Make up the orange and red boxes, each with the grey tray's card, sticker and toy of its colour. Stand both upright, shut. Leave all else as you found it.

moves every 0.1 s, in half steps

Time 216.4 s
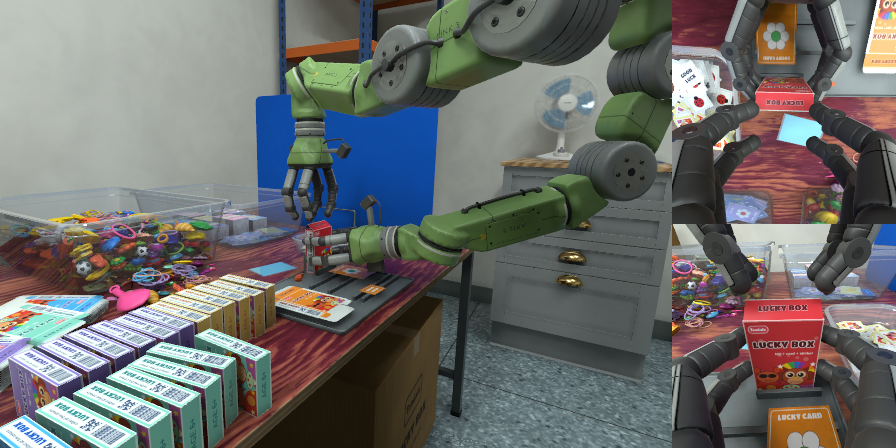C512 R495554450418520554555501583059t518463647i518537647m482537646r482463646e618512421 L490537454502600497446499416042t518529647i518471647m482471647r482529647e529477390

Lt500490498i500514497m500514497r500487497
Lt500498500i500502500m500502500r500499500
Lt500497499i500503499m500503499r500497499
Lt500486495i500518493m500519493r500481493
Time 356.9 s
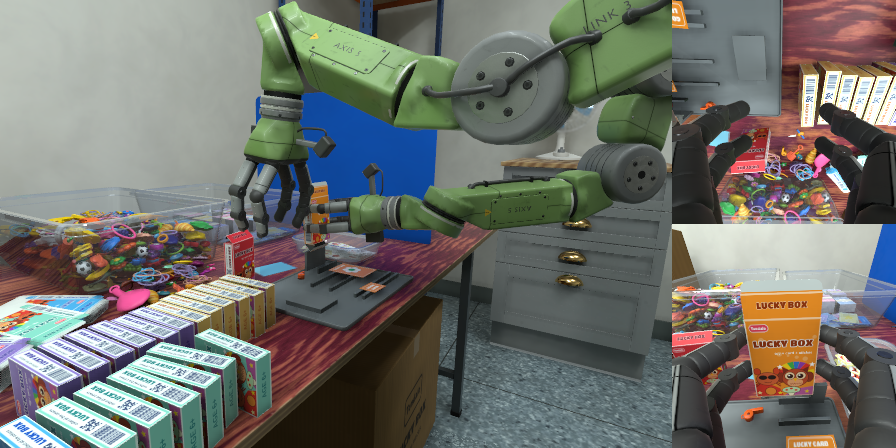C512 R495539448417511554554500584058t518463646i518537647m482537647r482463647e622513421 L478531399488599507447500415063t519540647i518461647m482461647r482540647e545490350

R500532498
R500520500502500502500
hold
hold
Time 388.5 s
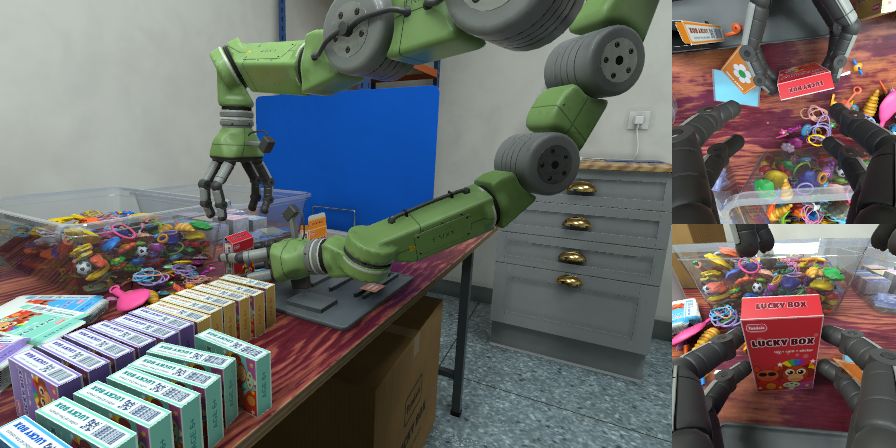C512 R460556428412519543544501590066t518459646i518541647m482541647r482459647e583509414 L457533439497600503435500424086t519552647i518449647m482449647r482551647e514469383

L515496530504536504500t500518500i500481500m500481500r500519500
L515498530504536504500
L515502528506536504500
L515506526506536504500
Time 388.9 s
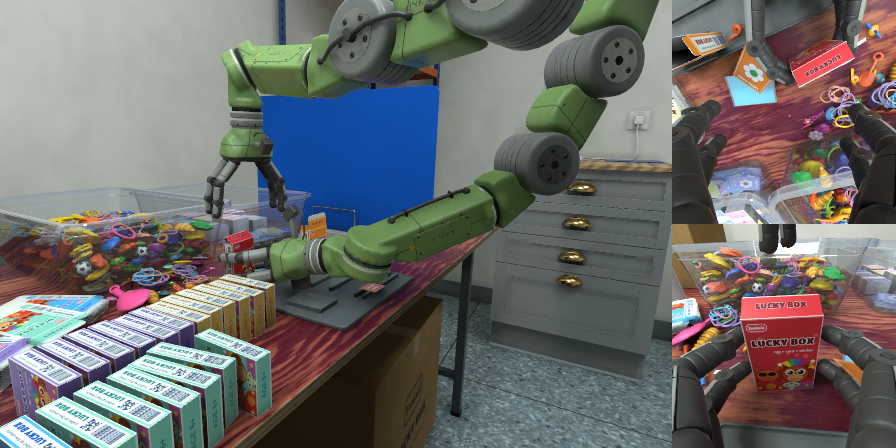C512 R460556428412519543544501590066t518459646i518541647m482541647r482459647e583509414 L459533445496600507417500444117t519567647i518434647m482434647r482566647e516470385

L515510526504536502500
L513510526504536502500
L513510524506534502500
L515512522506532502500
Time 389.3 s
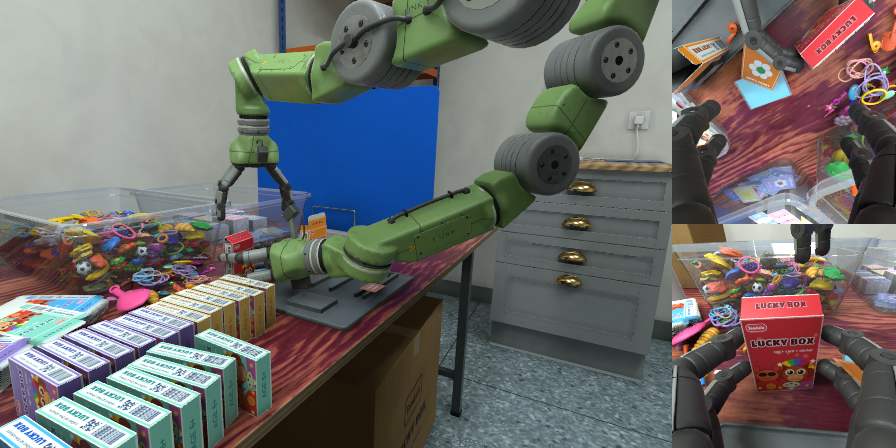C512 R460556428412519543544501590066t518459646i518541647m482541647r482459647e583509414 L462536451497599511405500468117t519567647i518434647m482434647r482566647e516472387

L515514520506530502500
L512518516504526502500
L508524510504518502500
L508530504504512500500
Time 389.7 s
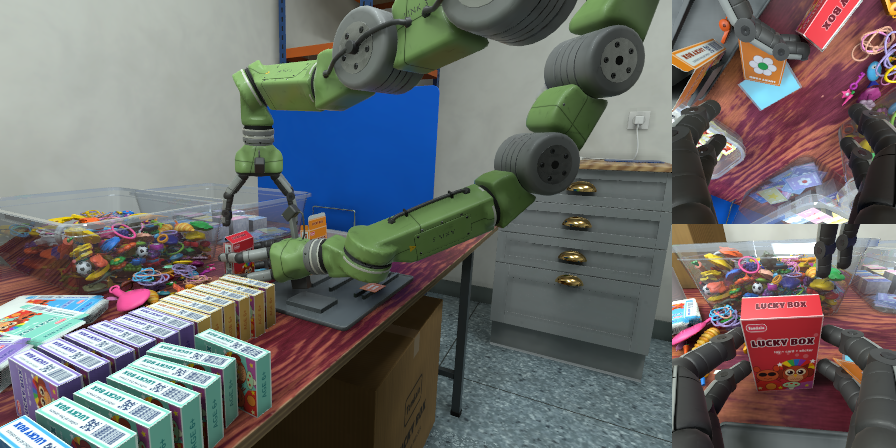C512 R460556428412519543544501590066t518459646i518541647m482541647r482459647e583509414 L464541454498599514401500484117t519567647i518434647m482434647r482566647e517473388

L508534500502510500500
L506532500502508502500
L506534500502508502500
L506532500504506500500
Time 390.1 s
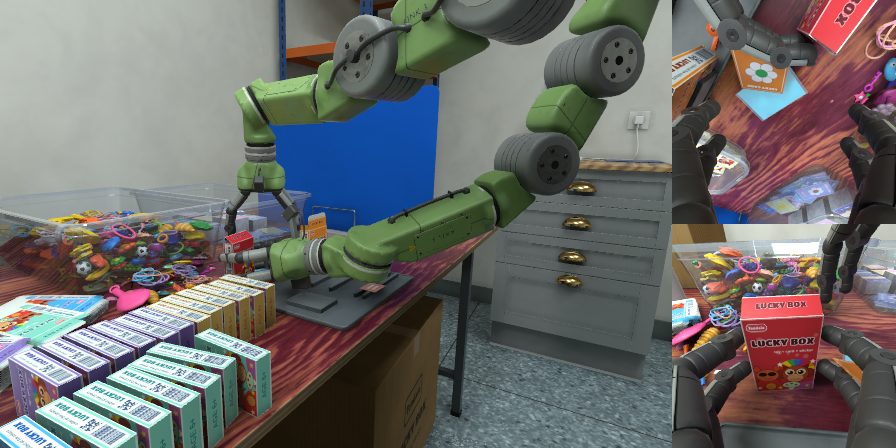C512 R460556428412519543544501590066t518459646i518541647m482541647r482459647e583509414 L465548455498599516400500491117t519567647i518434647m482434647r482566647e517476388

L504528500504506500500
L504520498502506500500
L504512498
L504506498
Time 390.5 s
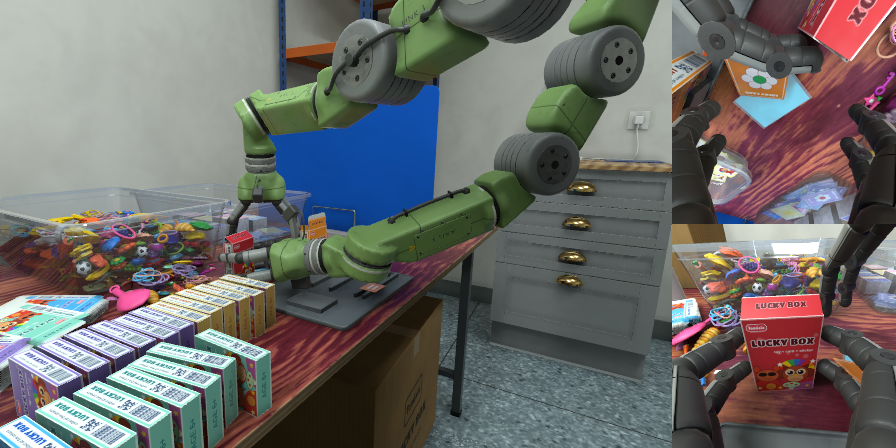C512 R460556428412519543544501590066t518459646i518541647m482541647r482459647e583509414 L465553455499599517400500494117t519567647i518434647m482434647r482566647e517477387

hold
hold
L502506498
L502516496
L502526494
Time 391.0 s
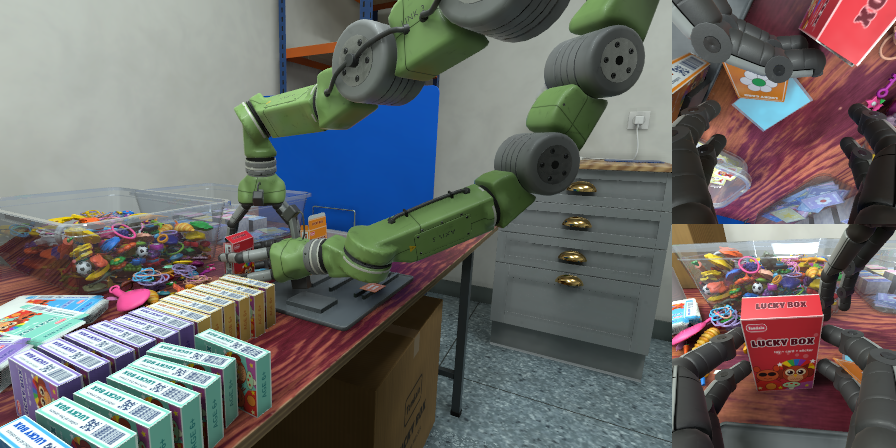C512 R460556428412519543544501590066t518459646i518541647m482541647r482459647e583509414 L465554455499599517400500494117t519567647i518434647m482434647r482566647e517477387

L502532494
L502530494
L504524496
L502514498
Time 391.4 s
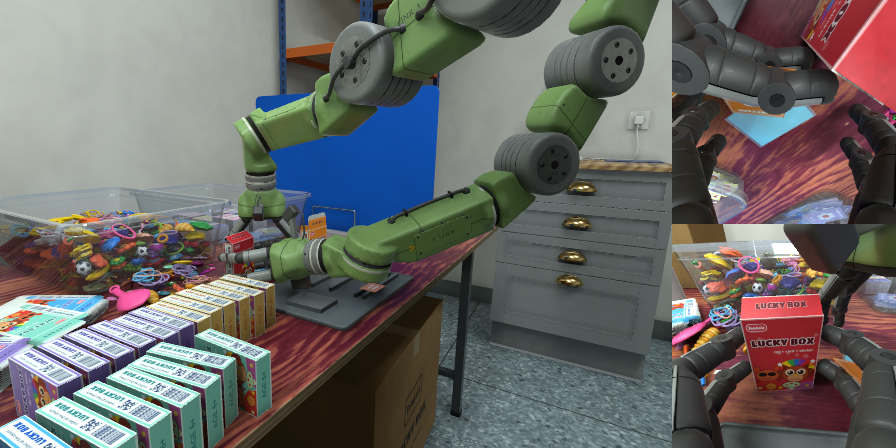C512 R460556428412519543544501590066t518459646i518541647m482541647r482459647e583509414 L465561454499599517400500494117t519567647i518434647m482434647r482566647e516477388

L502510498
hold
hold
hold
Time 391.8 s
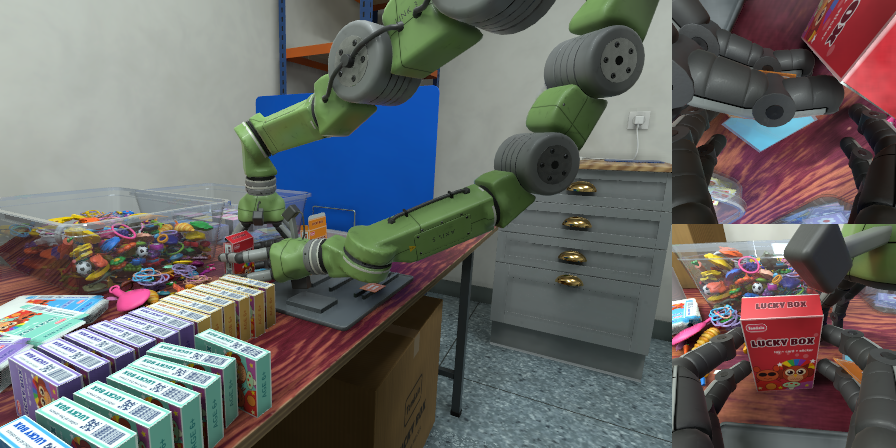C512 R460556428412519543544501590066t518459646i518541647m482541647r482459647e583509414 L465563454499599517400500494117t519567647i518434647m482434647r482566647e516477388

L504498498
Lt500497500i500501500m500502500r500499500
L504498498500496500500t500491500i500507500m500507500r500493500
L502496500500492500500t500488500i500510500m500511500r500489500
L502498500500490502500i500510499m500510499r500490499
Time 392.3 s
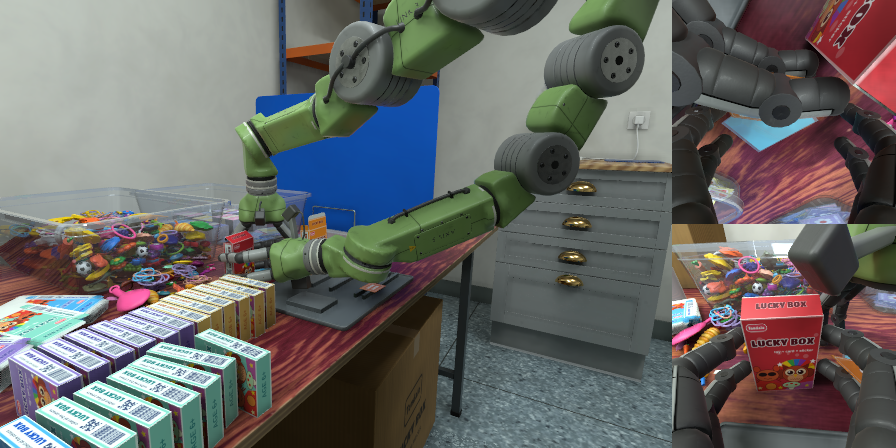C512 R460556428412519543544501590066t518459646i518541647m482541647r482459647e583509414 L465563454499599517400500490100t519557647i518441647m482442647r482558647e516477388

L502498500500490502500t500494499i500510499m500510499r500490499
L504498498500490500500t500496500i500511500m500511500r500489500
L504498498500490500500t500496500i500512500m500512500r500488500
L504498498500490500500t500494500i500511500m500506500r500489500
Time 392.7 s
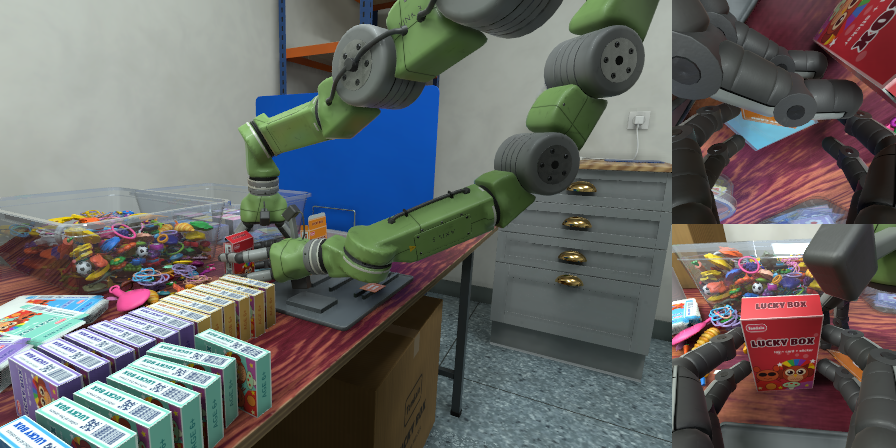C512 R460556428412519543544501590066t518459646i518541647m482541647r482459647e583509414 L466563454497599517402500483081t519551647i518454647m482455647r482545647e517478388

L502498500502490500500t500492500i500505500m500505500r500495500
L502498500502490500500t500492500i500504500m500504500r500497500
L502498498500490500500t500501500i500505500m500506500r500495500
L502498498500490500500t500489499i500524496m500523496r500476496
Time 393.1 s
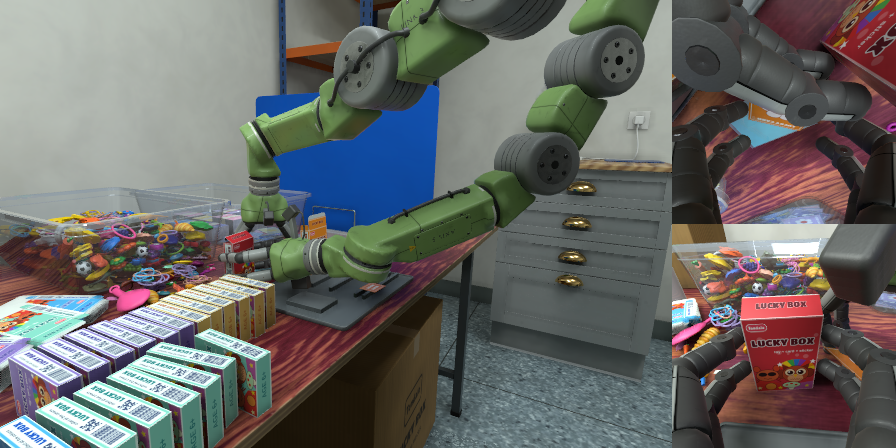C512 R460556428412519543544501590066t518459646i518541647m482541647r482459647e583509414 L466563454496598517403500476068t519545647i518461647m482460646r482539647e517479388

L504498500500490500500t500499500i500501500m500501500r500499500
L504498500500490500500i500497500m500498500r500503500
L502498500500490500500t500501500i500487501m500489501r500512501
L502498498500490500500t500499500i500494501m500494501
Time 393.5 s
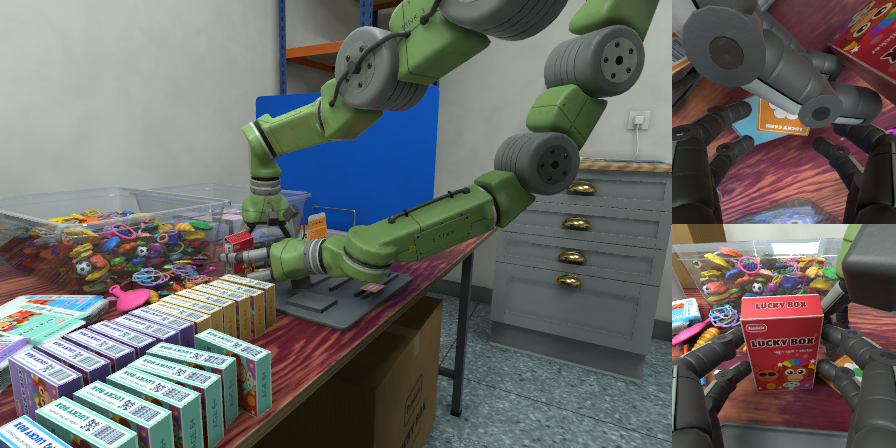C512 R460556428412519543544501590066t518459646i518541647m482541647r482459647e583509414 L466563454495598517405500468065t519542647i518461646m482462646r482538646e518479388

L504498498500492500500i500497500
L504498498500494500500
hold
hold
hold
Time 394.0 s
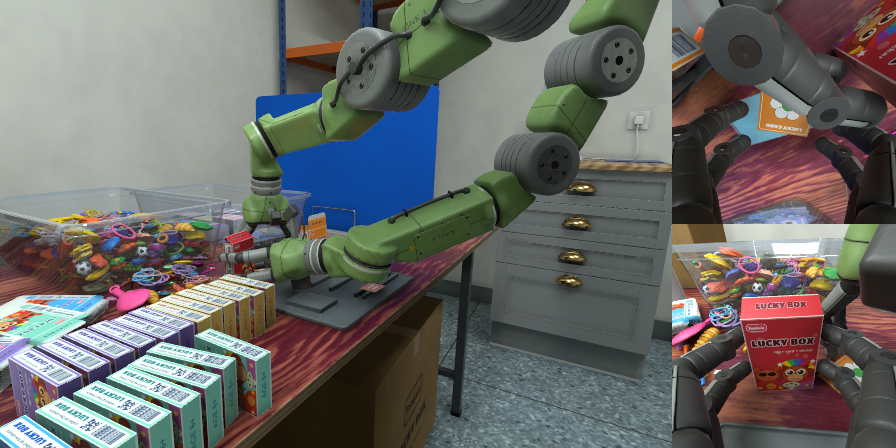C512 R460556428412519543544501590066t518459646i518541647m482541647r482459647e583509414 L466563454494598517406500465065t519541647i518459646m482459647r482540646e518479388

L502486500
L502470500
L502452498498502500500
L502438498496504500500e502494500
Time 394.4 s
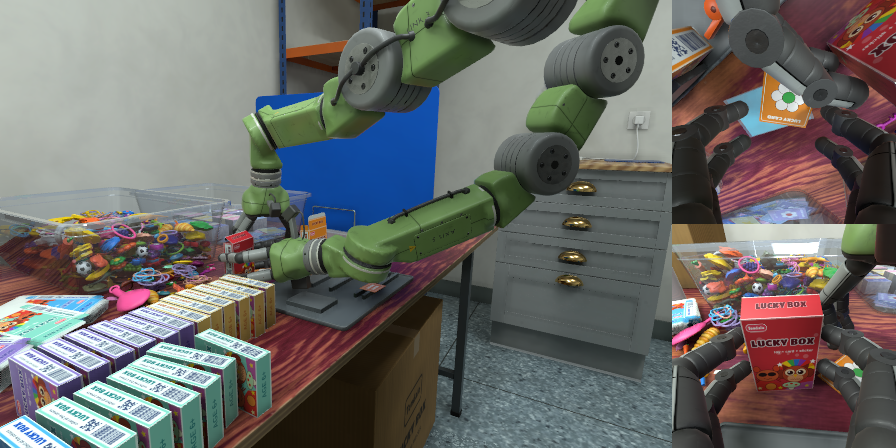C512 R460556428412519543544501590066t518459646i518541647m482541647r482459647e583509414 L466557454494599516406500465065t519541647i518459646m482459647r482540646e519479387

L502424500490510498500e494476512
L502418500486514496500
L500414500482516496500
L500418500482514496500
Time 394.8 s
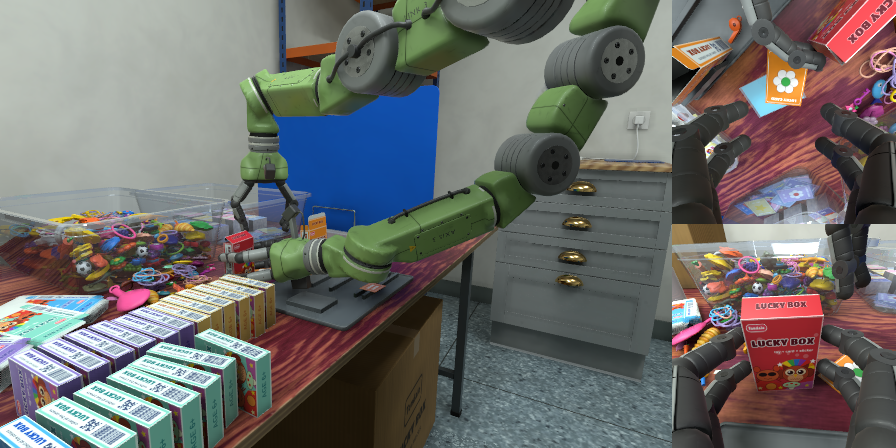C512 R460556428412519543544501590066t518459646i518541647m482541647r482459647e583509414 L466541454497600508404499474065t519541647i518459646m482459647r482540646e517472390

L500432500486512496500
L502452498490510496500
L502474498
hold
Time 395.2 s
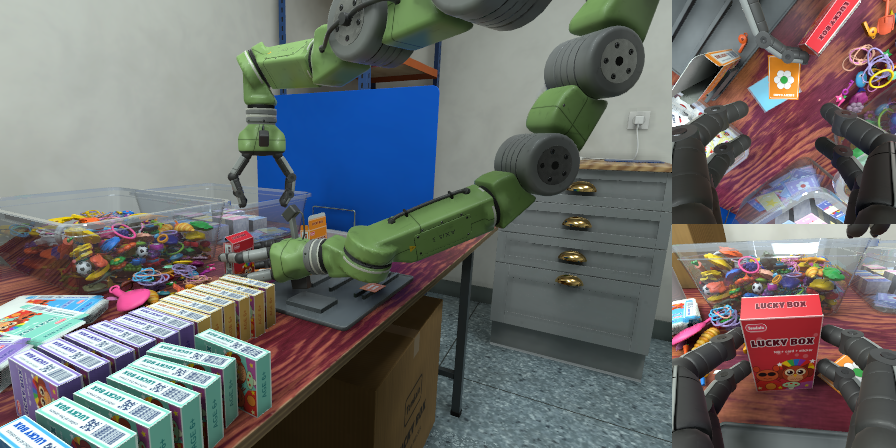C512 R460556428412519543544501590066t518459646i518541647m482541647r482459647e583509414 L465531454500600501402500480065t519541647i518459646m482459647r482540646e515463394

L502498498498500500500
hold
hold
L504498498
Lt500505502i500495502m500496501r500505502
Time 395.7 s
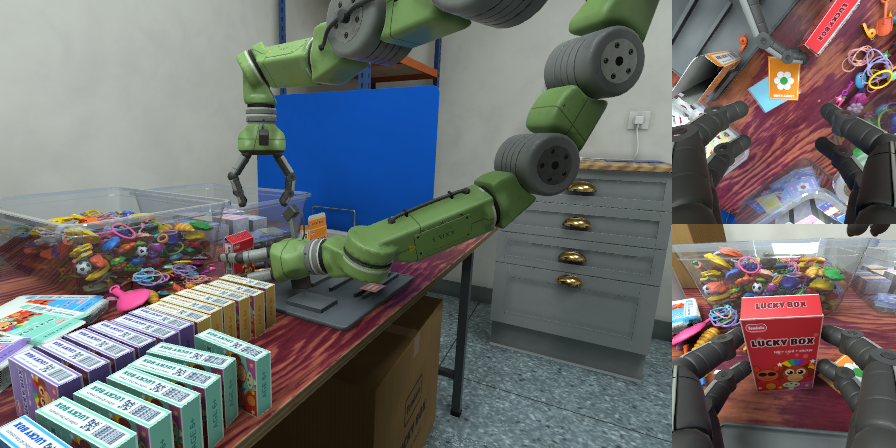C512 R460556428412519543544501590066t518459646i518541647m482541647r482459647e583509414 L465531454500600500402500480065t519541647i518459646m482459647r482540646e515462395

Lt500516503i500484503m500485502r500516503
Lt500525502i500474502m500474501r500527502
Lt500523499i500473499m500472499r500528499
Lt500518497i500481497r500519497
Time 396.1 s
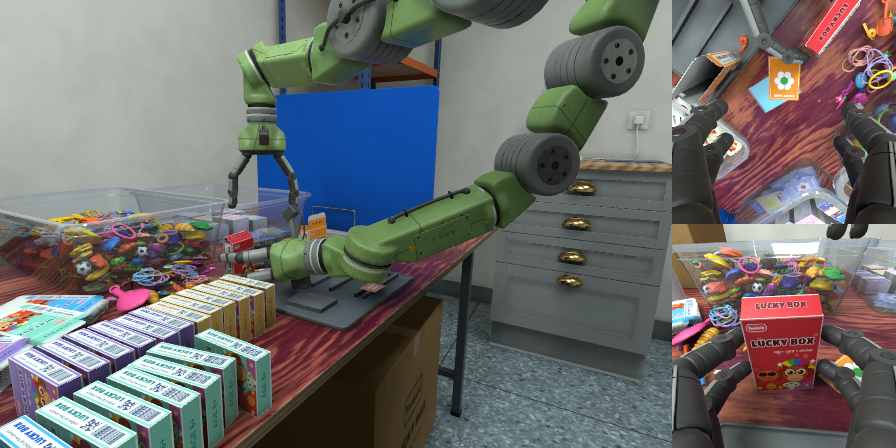C512 R460556428412519543544501590066t518459646i518541647m482541647r482459647e583509414 L465530454500600500402500480113t519564649i518435649m482436649r482565649e515463395

hold
Lm500497499
hold
hold
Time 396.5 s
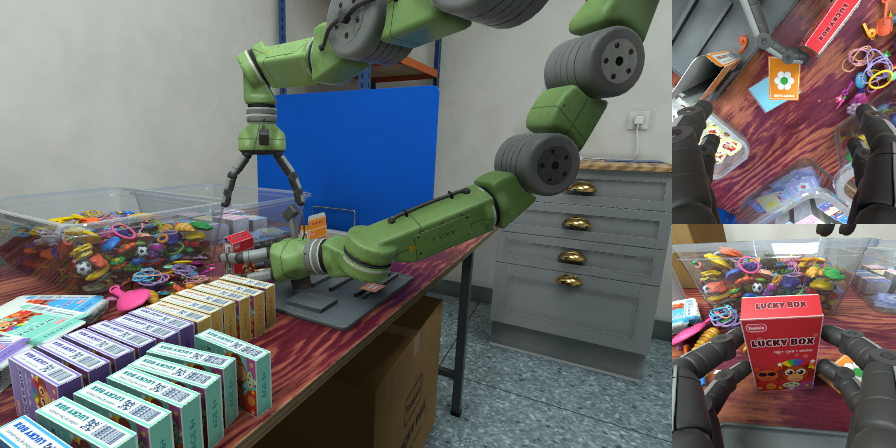C512 R460556428412519543544501590066t518459646i518541647m482541647r482459647e583509414 L465530454500600500402500480126t519574647i518426647m482426647r482574646e515463395

L502502498
R502496500e504510502 L502508498e498508502
Re508522502 L502516498e498518500
Re512530502 L502524498e498526500
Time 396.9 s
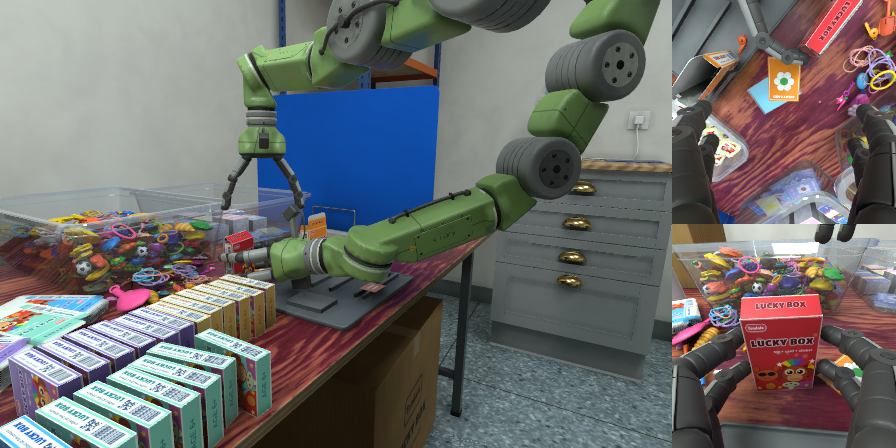C512 R460556428412520543544500590066t518459646i518541647m482541647r482459647e584511414 L465533454500600500402500480126t519574647i518426647m482426647r482574646e515465395

Re512534502 L502528498e498528502
Re512538502 L502534498e498532502
Re510538502 L504536498e498534502
Re510536502 L504538498e498534502
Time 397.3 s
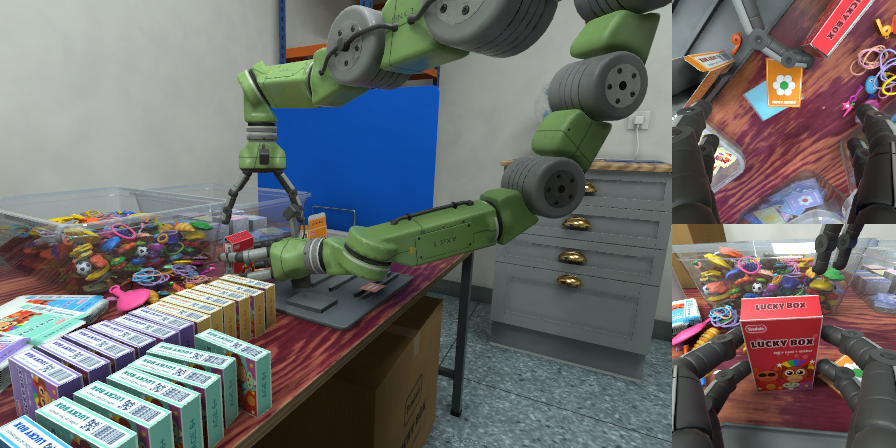C512 R460556428412520543544501590066t518459646i518541647m482541647r482459647e587519415 L465540454500600500402500480126t519574647i518426647m482426647r482574646e515472395

Re508534502 L502538498e498534502
Re506532502 L502538498e498532502
Re504530502 L502532498e498530502
Re504528502 L502528498e496528502
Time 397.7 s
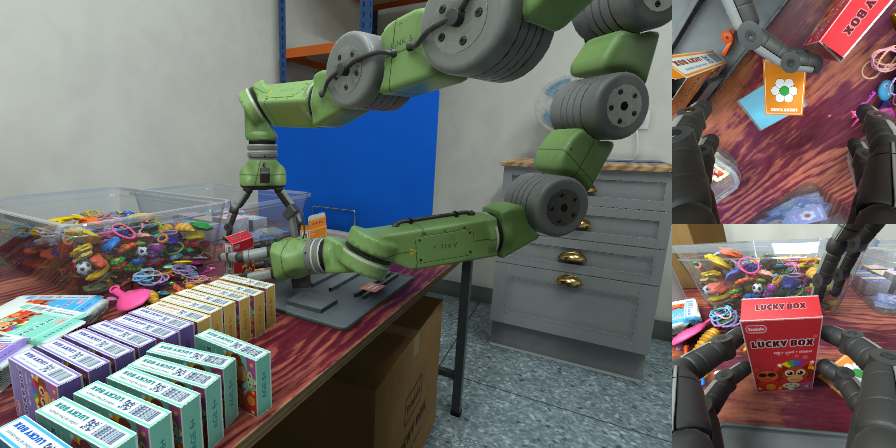C512 R460556428412520543544501590066t518459646i518541647m482541647r482459647e589526415 L465548454500600500402500480126t519574647i518426647m482426647r482574646e515479395

Re504526502 L502524498e496526502
R502500498e502524502 L502518498e498524502
Re502522502 L502510498e498520502
Re500514502 L502504500e498510502
